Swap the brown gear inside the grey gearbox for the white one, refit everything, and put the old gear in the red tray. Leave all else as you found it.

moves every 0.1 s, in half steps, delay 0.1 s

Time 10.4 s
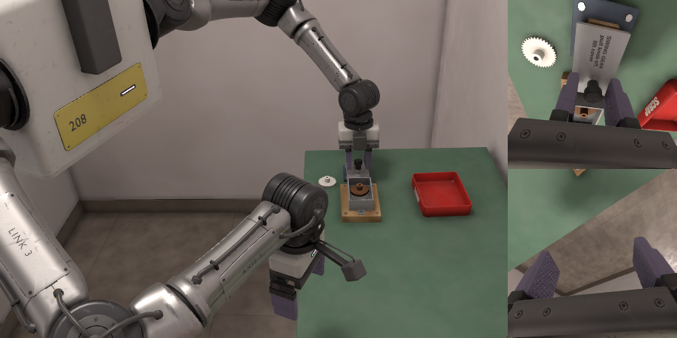C534 R506663399500600500452500412094e445624345 L550689526499600492600500491034e504595577

L501486498
L498474499
L500462497
L499458489
L496470463503502500500
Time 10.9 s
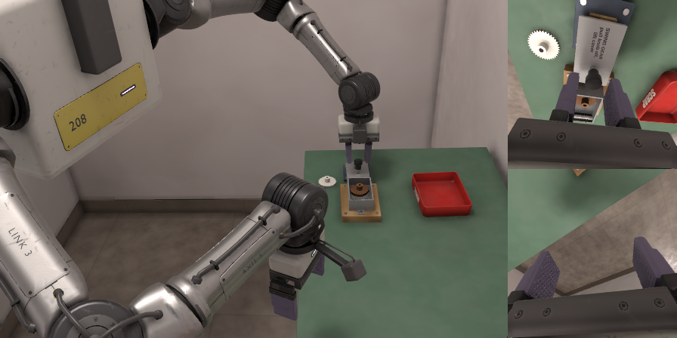C534 R506663399500600500452500412094e445624345 L550682525499600492600500491034e504591578

L494490441508502499500
L492506427508502499500
L491514431508500499500
L493512451506500499500
L497508472503500500500
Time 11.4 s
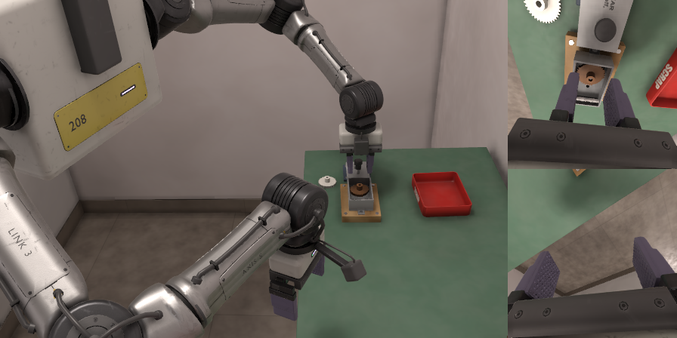C534 R506663399500600500452500412094e445624345 L548683509500600499599500490034e508601571

L500504487503500500500
hold
hold
hold
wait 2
L499512502500500500487
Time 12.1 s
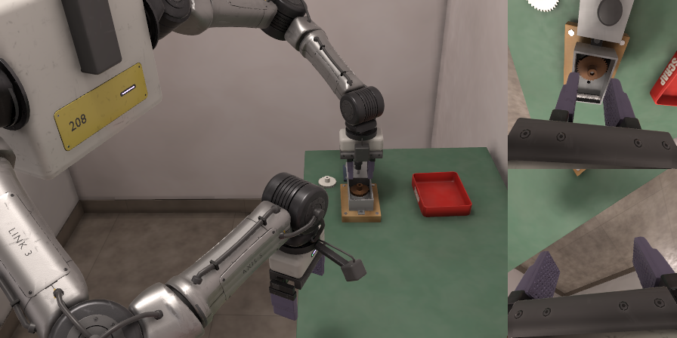C534 R506663399500600500452500412094e445624345 L548683507500600500599500490034e509602570

L499524502
L499538502
L500544500
L500536500
L500522500
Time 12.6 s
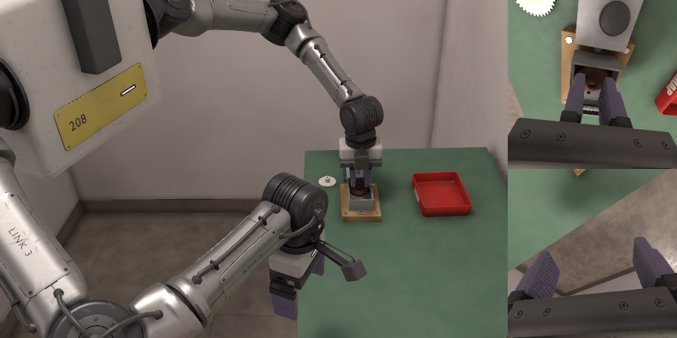C534 R506663399500600500452500412094e445624345 L548691508500600500599500490021e509607568

L500510500
hold
hold
L500500500500500500479
hold
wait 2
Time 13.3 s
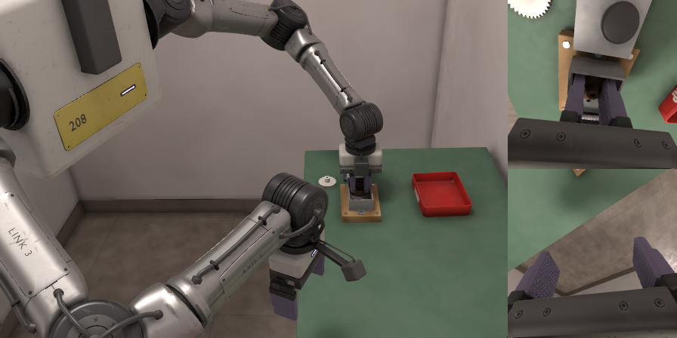C534 R506663399500600500452500412094e445624345 L548693507500600500599500490016e509608567

hold
hold
L500496500
L500486500
L500472500
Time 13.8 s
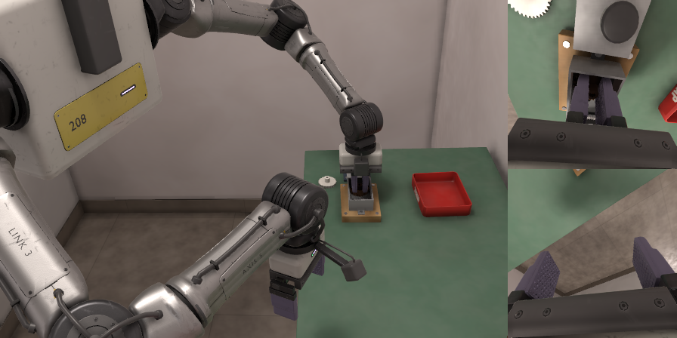C534 R506663399500600500452500412094e445624345 L548692507500600500599500490013e509607568

L502458501
L506450499
L528466494e512486494
L553492486
L576516479
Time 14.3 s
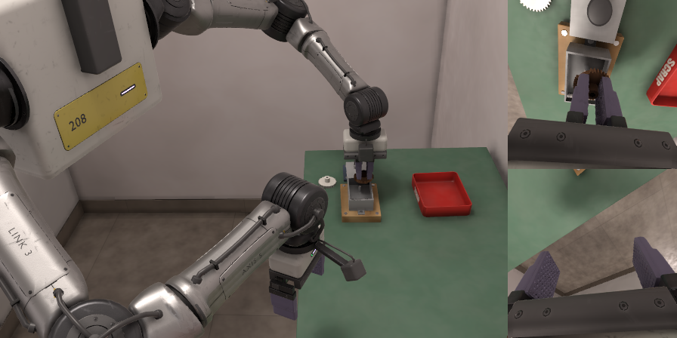C534 R506663399500600500452500412094e445624345 L554684506500600500599500490013e511604567

L586532477
L578546480
L561558485
L535558492
L514552496
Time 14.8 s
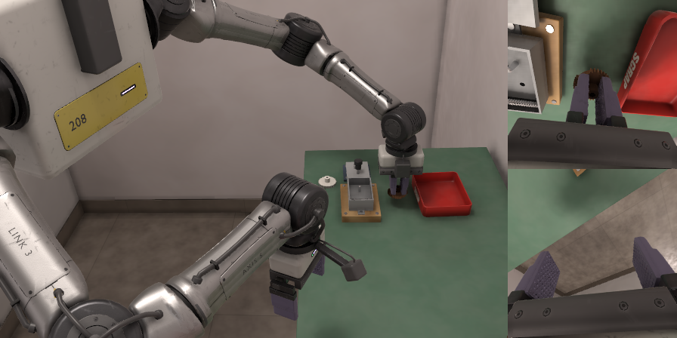C534 R506663399500600500452500412094e445624345 L571696502500600500599500490013e517615552

L502536501
L500520500
hold
L502502501
hold
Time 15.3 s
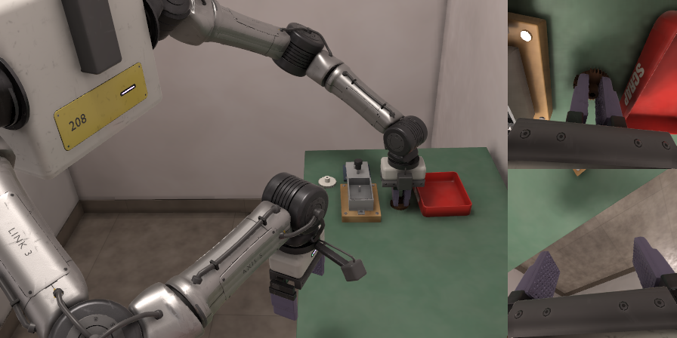C534 R506663399500600500452500412094e445624345 L572701502500600500599500490013e517618550

hold
L500500500500500500514
hold
hold
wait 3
L500498500
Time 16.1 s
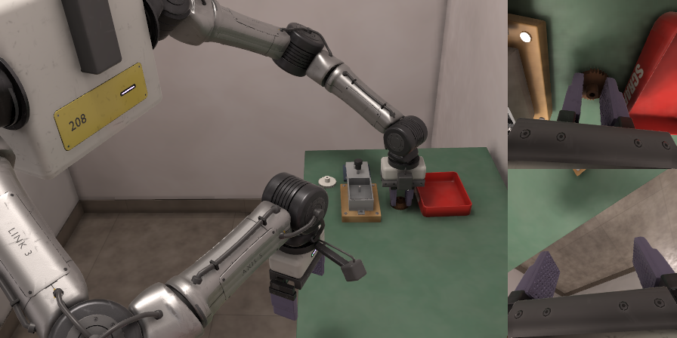C534 R506663399500600500452500412094e445624345 L572701502500600500599500490027e517618550

L500488500
L499472502
L492452507
L480440512e496458543
L459438529500498500500
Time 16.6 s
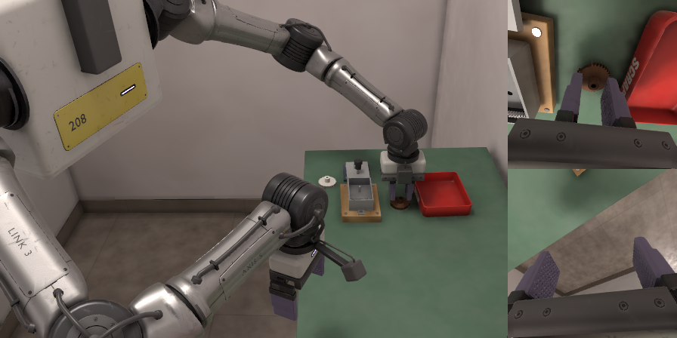C534 R506663399500600500452500412094e445624345 L571694502500600500599500490027e516613555

L441446542
L423460551499496502500
L418472554499496502500
L415484558499496502500
L415496558500496500500
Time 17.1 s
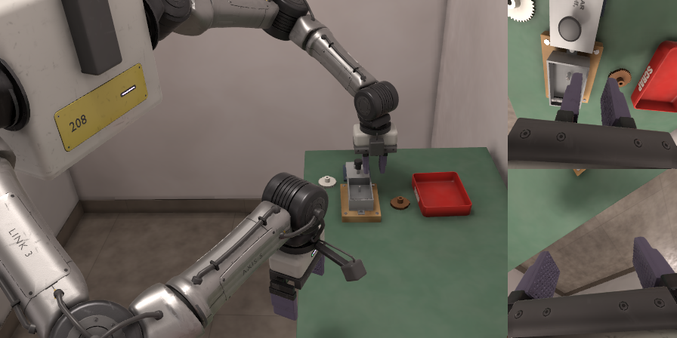C534 R506663399500600500452500412094e445624345 L553682514501600500600499492027e507597574

L415512555502496501500
L420524551500496503500
L438538542
L458544530500498500500
L479538514
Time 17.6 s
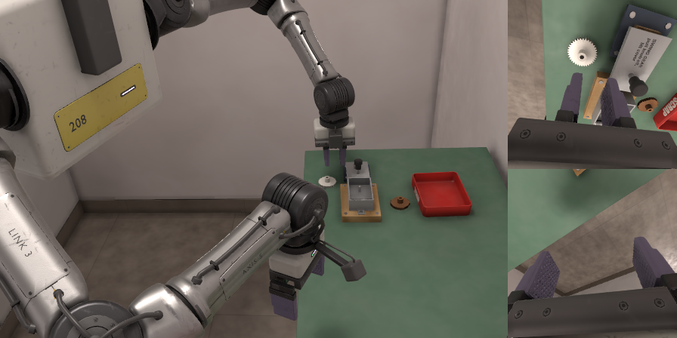C534 R506663399500600500452500412094e445624345 L533688528500600500600500496027e500589581

L492526504
L497514500
hold
hold
L502500501
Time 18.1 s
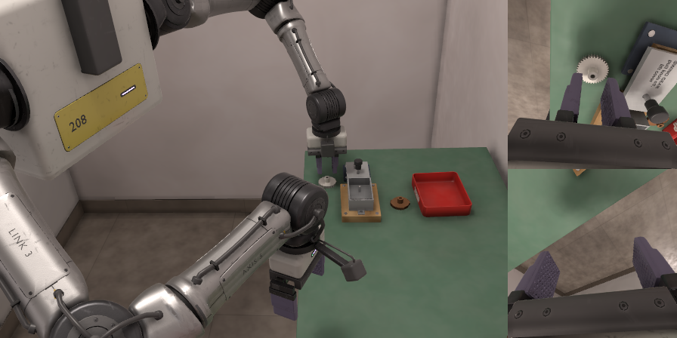C534 R506663399500600500452500412094e445624345 L531692529500600500600500496027e500591581

hold
L500508500
L500520500
L500532500
L500536500
L498530499
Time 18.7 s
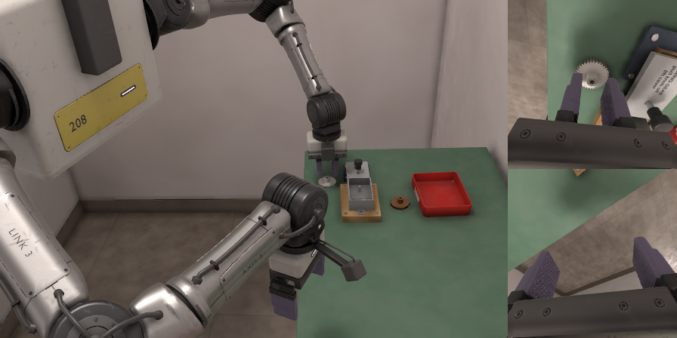C534 R506663399500600500452500412094e445624345 L531697529500600500600500496027e501595579

L500520500
hold
hold
L500500500
hold
L500500500500500500473
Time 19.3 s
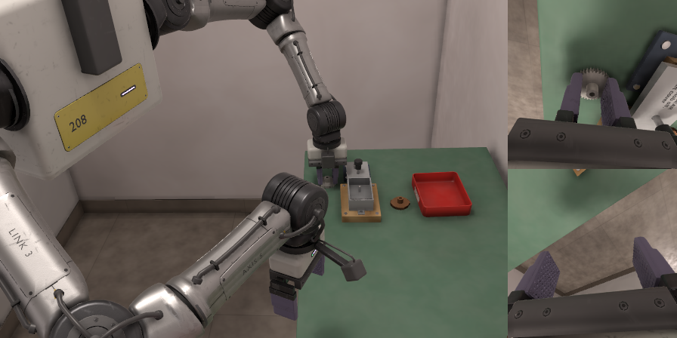C534 R506663399500600500452500412094e445624345 L531701529500600500600500496027e501597578

hold
hold
hold
hold
hold
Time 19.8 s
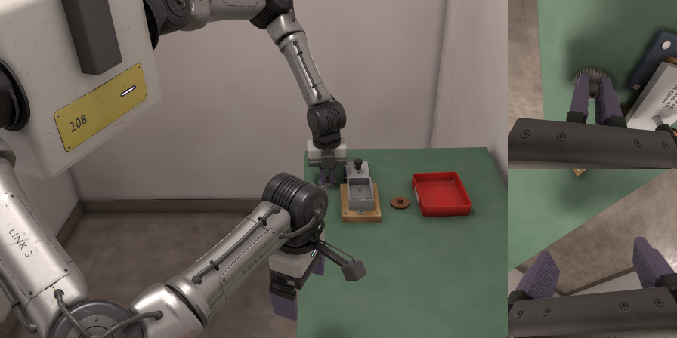C534 R506663399500600500452500412094e445624345 L531701529500600500600500496012e501597578

L500498500
L500488500
L500472500
L504446498
L509426489
L519424477499502502500
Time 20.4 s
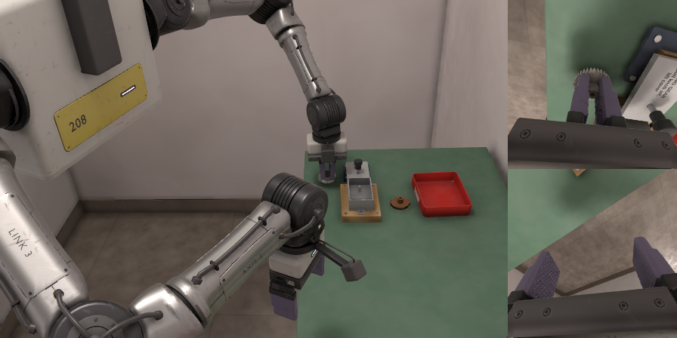C534 R506663399500600500452500412094e445624345 L532692528500600500600500496012e500590581

L530436463499504502500
L542458444500504500500
L552478432500506500500e530544465
L554498430500506500500e535554456
L549514439500506500500e532556454
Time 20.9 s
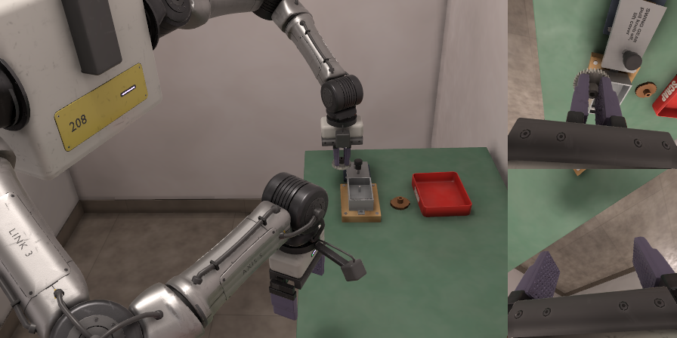C534 R506663399500600500452500412094e445624345 L542680515500600500600500492012e506596575

L531526458e523546462
L518530478501502498500
L508524493
L503516497
hold
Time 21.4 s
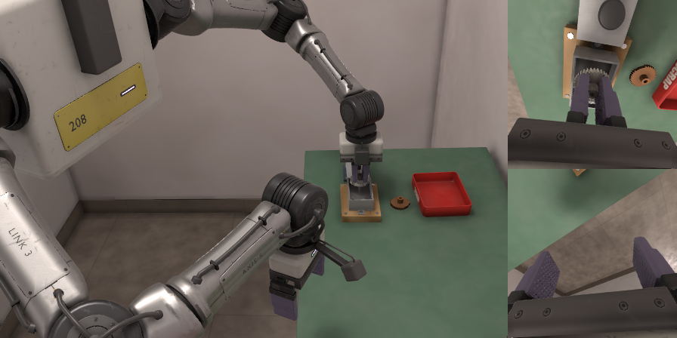C534 R506663399500600500452500412094e445624345 L548686507500600500599500490012e509604569

hold
hold
L499502502
L499506502
L500510500
L500510500
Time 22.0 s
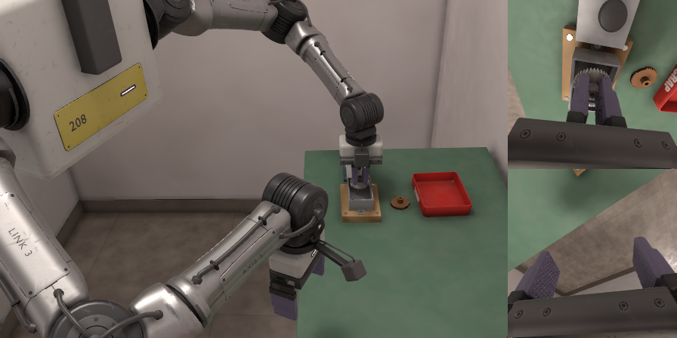C534 R506663399500600500452500412094e445624345 L548688507500600500599500490012e509604569

L500510500
L500510500
L500510500
L500510500
L500510500
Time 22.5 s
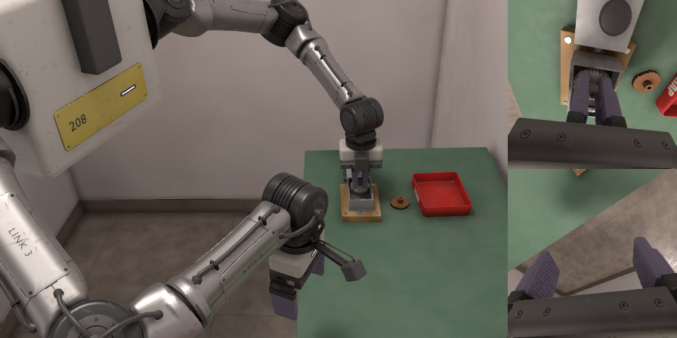C534 R506663399500600500452500412094e445624345 L548691507500600500599500490012e509606568

L500510500
L500510500
L500510500
L500506500
L500502500
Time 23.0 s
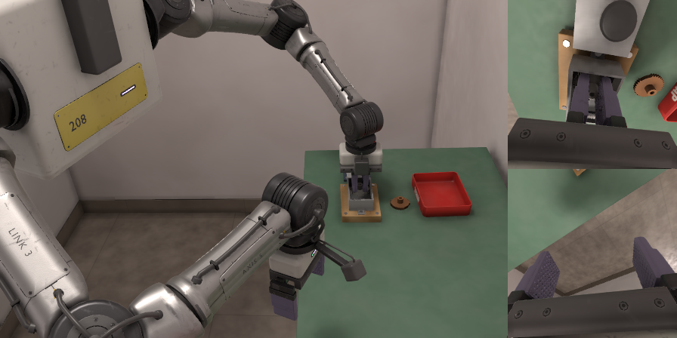C534 R506663399500600500452500412094e445624345 L548693507500600500599500490012e509607567

hold
hold
L500500500500500500510
L500500500500500500509
hold
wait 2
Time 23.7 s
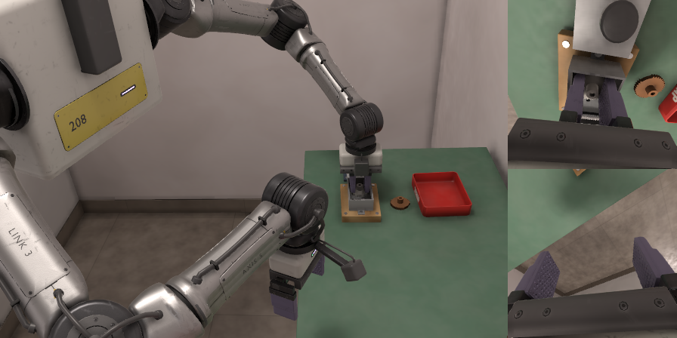C534 R506663399500600500452500412094e445624345 L548693507500600500599500490021e509607567

hold
L500490500
L500474500
L502456510497500500500
L503444528
L506448553494500501500
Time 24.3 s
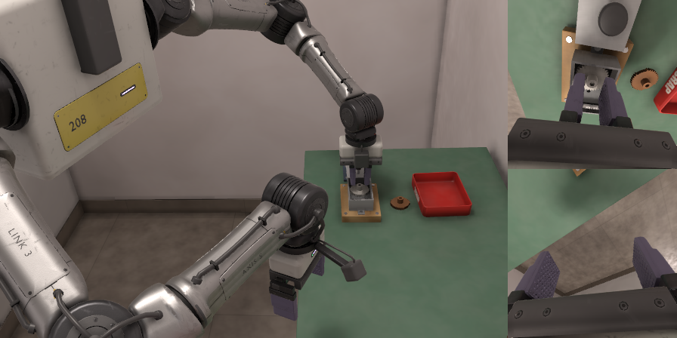C534 R506663399500600500452500412094e445624345 L549683511500600499599500489021e508601571

L507466577490500502500
L509484579489500501500
L508496557
L503500531497500500500
hold
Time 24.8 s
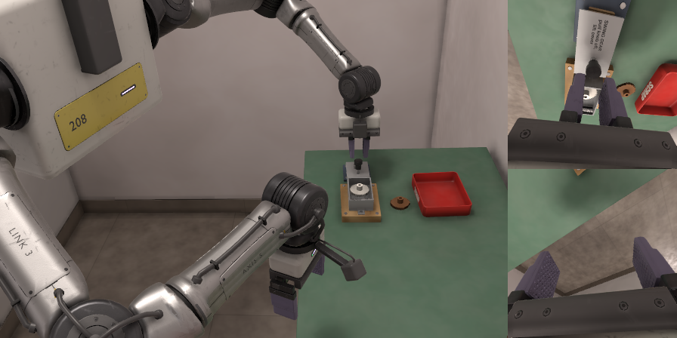C534 R506663399500600500452500412094e445624345 L550680526499600492599500490021e503590579

hold
hold
L502510501500500500513
L502522501
L500534500500498500500
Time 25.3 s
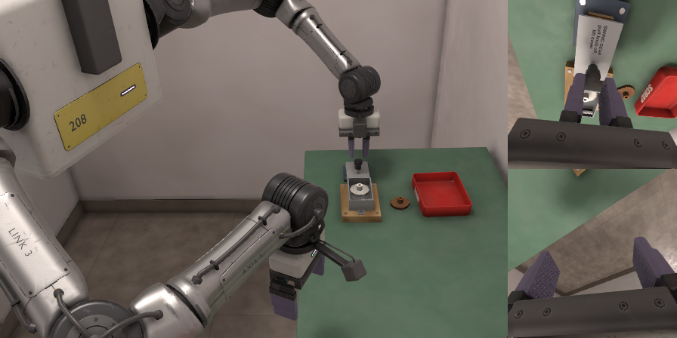C534 R506663399500600500452500412094e445624345 L550683526499600492599500490026e503591579

L498538499
L500532500
L500520500
L500510500
hold
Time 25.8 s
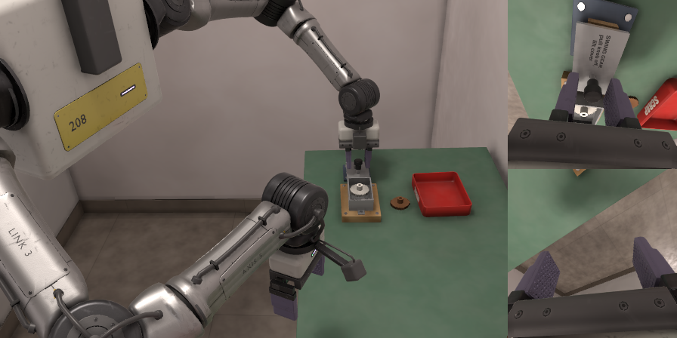C534 R506663399500600500452500412094e445624345 L550689526499600492600500490034e504595577

L500500500
hold
L500500500500500500466
L500500500
hold
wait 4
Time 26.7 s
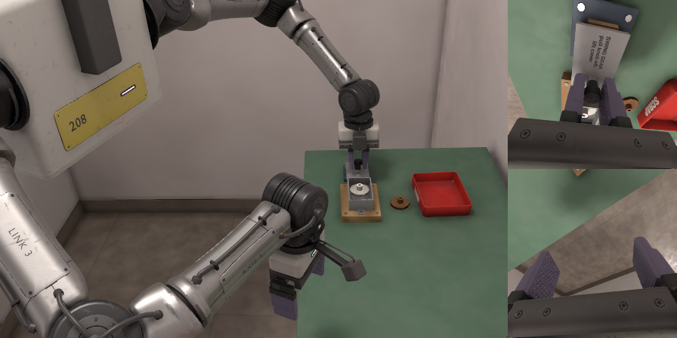C534 R506663399500600500452500412094e445624345 L550689526499600492600500490020e504595577

hold
L500498500
L500486500
L500472500
L502450501
L501432498
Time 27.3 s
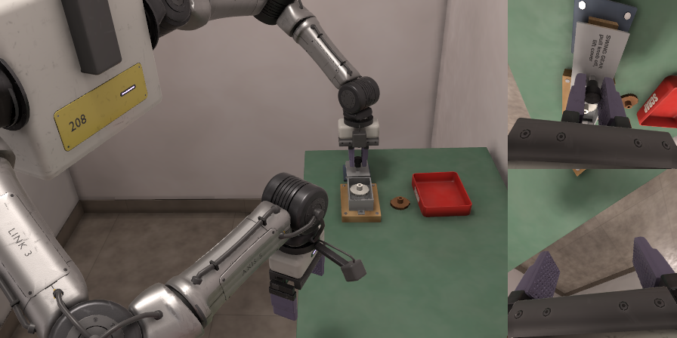C534 R506663399500600500452500412094e445624345 L550685526499600492600500490019e503592578

L500430487
L497440469502500501500
L492454440504500501500
L491468416507502501500
L491486406508502499500e534548461
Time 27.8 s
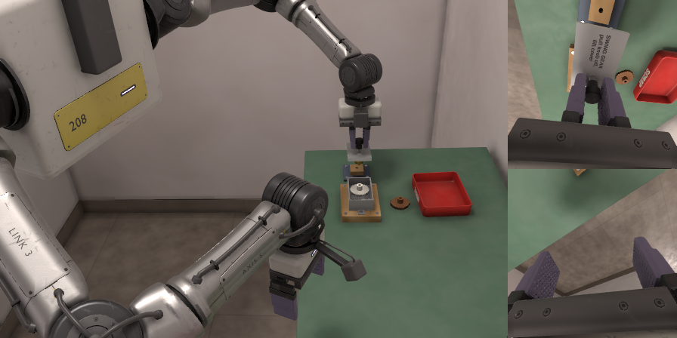C534 R506663399500600500452500412094e445624345 L549669515499600495599500490019e505591577

L491502413508500499500
L493518435506500499500
L496532461
L498542483
L498546496
